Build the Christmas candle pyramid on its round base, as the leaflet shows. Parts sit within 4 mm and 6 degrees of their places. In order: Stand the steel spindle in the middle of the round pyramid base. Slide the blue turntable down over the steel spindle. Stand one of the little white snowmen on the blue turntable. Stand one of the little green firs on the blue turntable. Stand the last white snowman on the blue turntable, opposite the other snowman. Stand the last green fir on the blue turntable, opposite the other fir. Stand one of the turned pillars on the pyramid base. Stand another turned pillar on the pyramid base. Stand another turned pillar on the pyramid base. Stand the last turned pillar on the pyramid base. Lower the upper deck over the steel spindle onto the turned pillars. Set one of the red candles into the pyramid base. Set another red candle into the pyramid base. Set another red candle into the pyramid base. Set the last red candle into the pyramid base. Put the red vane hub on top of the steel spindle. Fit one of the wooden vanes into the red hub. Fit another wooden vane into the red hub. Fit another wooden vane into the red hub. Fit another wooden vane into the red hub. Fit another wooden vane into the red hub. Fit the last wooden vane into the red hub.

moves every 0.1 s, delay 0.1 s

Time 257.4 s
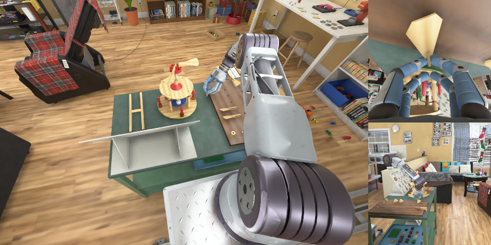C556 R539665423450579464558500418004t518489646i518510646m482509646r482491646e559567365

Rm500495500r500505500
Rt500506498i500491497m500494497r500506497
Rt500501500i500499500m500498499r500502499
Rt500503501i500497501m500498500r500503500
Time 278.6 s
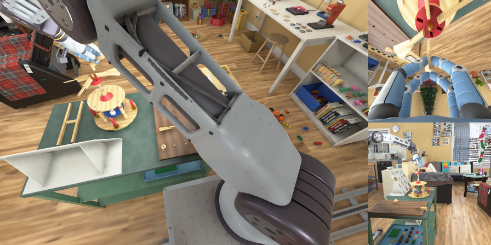C556 R404592398514586550404499529000t518493646i518508646m482505645r482494645e470515313

R499506500t500507497i500490496m500492497r500509497
Rt500506498i500492497m500494498r500507498
Rm500493497r500507497
R501500500i500491496
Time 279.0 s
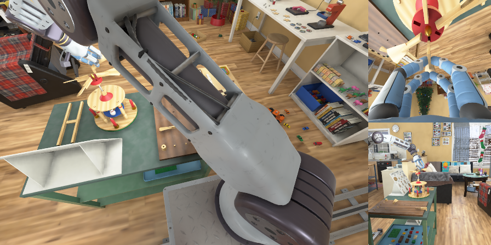C556 R403595398511586550403498525000t518492647i518509646m482505646r482493646e470516313

hold
hold
hold
R499502499502499499500
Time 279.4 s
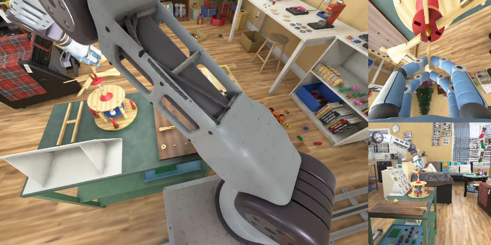C556 R403595398511586550403498525001t518492647i518509646m482505646r482493646e470516313

R498504499503499498500
R498507498502500498500
R499508499502501498500
R500506500
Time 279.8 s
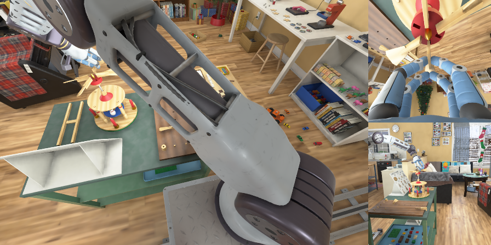C556 R402597398513584553403499525001t518492647i518509646m482505646r482493646e469517313

R500504500
hold
R500501500
hold
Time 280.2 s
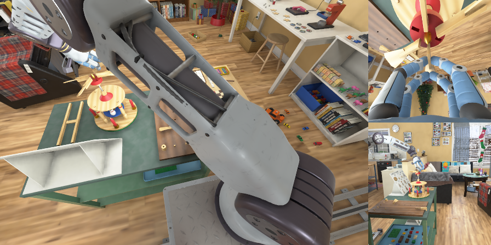C556 R402599398514583554403500525001t518492647i518509646m482505646r482493646e468518313

hold
hold
R500503500
R500505500
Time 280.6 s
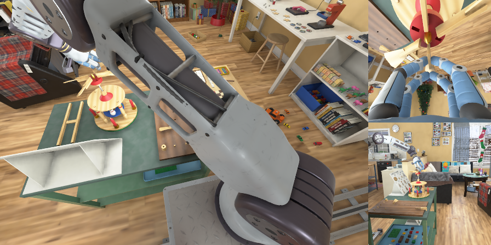C556 R402599398514583554403500525001t518492647i518509646m482505646r482493646e468518313

R500505500
R500504500t500505498i500493498m500495498r500505498
Rt500502499i500498499m500498499r500502499
Rt500499500i500501500m500501500r500499500
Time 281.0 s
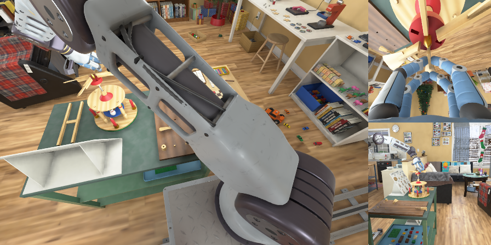C556 R402601398514583554403500525001t518492647i518509647m482505646r482493646e467518313

hold
Rt500499500m500501500r500499500
Rt500499500i500501500m500501500
Rt500497500i500503500m500503500r500497500
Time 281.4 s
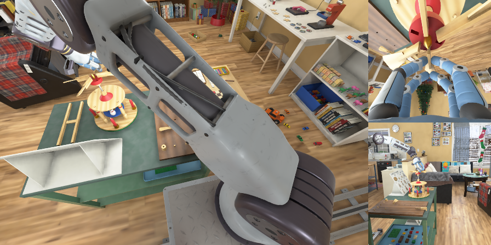C556 R402601398514583554403500525004t518490647i518510647m482507646r482492646e467518313

Rt500495500i500505500m500506500r500495500
Rm500506500
Ri500501499
Rt500500499i500500499r500498500
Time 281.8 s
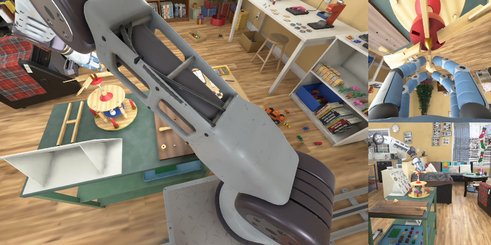C556 R402601398514583554403500525013t518486647i518515647m482512646r482487646e467518313

Ri500499500
Rm500501500
hold
hold
R500498500
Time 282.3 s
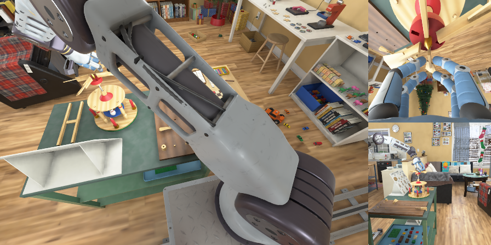C556 R402601398514583554403500525012t518486646i518514647m482514646r482486646e467518313

R500495500t500498500i500503500m500502500r500498500
R501488500500501500500t500496500i500504500m500504500r500496500
R503480498500503500500
R510474495500511500500
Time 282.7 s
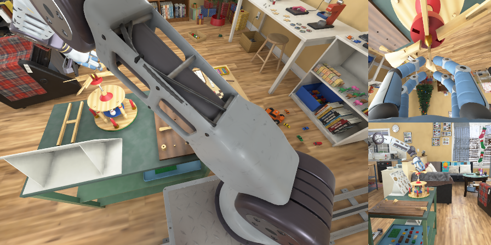C556 R402599398514583554403500525014t518485646i518515647m482515646r482485646e468518313

R517472491499519500500
R526475486499528500500
R533477483499536500500
R537480481499541500500
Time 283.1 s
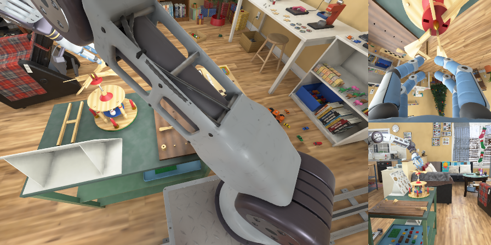C556 R408588395524584549411500545019t518482646i518518647m482518646r482482646e469515311

R540484480499543500500
R542488479500543500500
R543491479500543500500
R544493479499543500500
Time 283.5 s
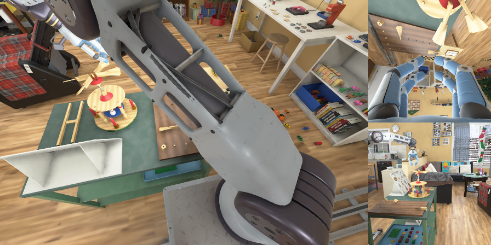C556 R428580384549584523460499592020t518482646i518518647m482518646r482482646e472513314

R545497480499543500500
R544501480499543501500
R542507481499543501500
R536517484499543500500
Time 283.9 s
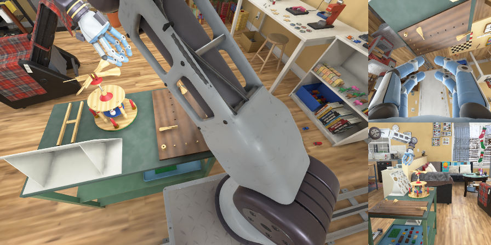C556 R445578375553585493515499599020t518482646i518518647m482518646r482482646e482506318

R530526487500543500500
R524535490500542501500
R521541492500542501500
R519546493500542501500
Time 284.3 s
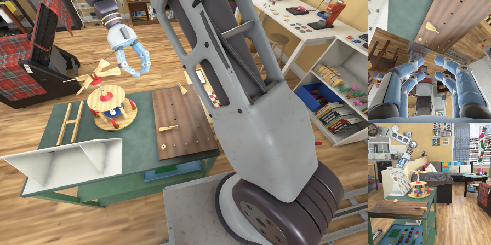C556 R460589367534585460577500564020t518482646i518518647m482518646r482482646e494501323

R518546493501542501500
R518547493501543500500
R517548493501543500500
R517548493501542500500
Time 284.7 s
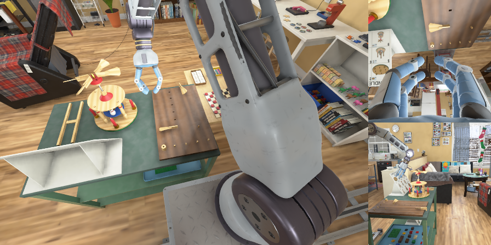C556 R467609363503585448600499505020t518482646i518518647m482518646r482482646e504501329

R517547492501541500500
R517547492501542500500
R517547491501542500500
R516547491501541500500
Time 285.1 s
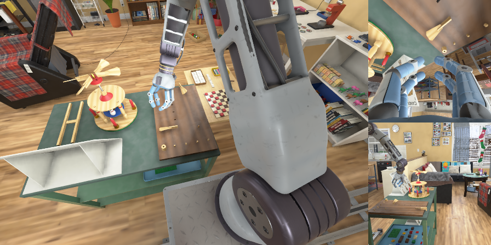C556 R473630360472586457583499444020t518482646i518518647m482518646r482482646e513501334

R515545492501539500500
R513539493501534499500
R511532494501528499500
R507522496501519499500
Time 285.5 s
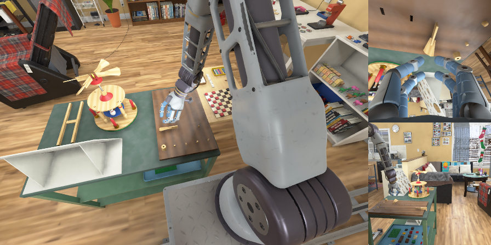C556 R479650357454586480539499408020t518482646i518518647m482518646r482482646e518506340

R504512498501511500500
R501504499
R500501500500501500500
hold
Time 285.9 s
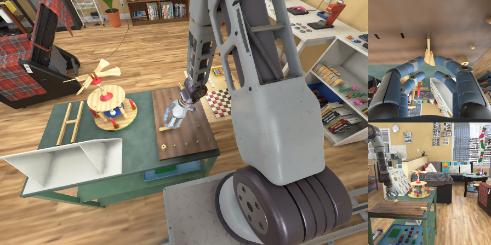C556 R482656356451587490520500402020t518482646i518518647m482518646r482482646e518509343

hold
hold
R501504500
R502510500
R501516501
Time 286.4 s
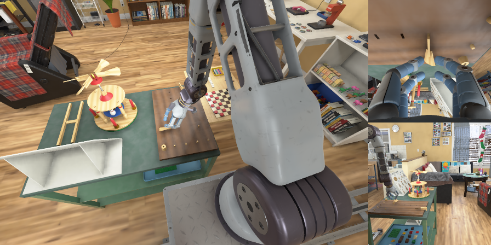C556 R482657356451587490520500402020t518482646i518518647m482518646r482482646e518510343

R501519501t500501500i500498500m500499500r500501500
R501517500t500504500i500495500m500496500r500504500
R500511500
R500505500t500504500m500496500r500504500
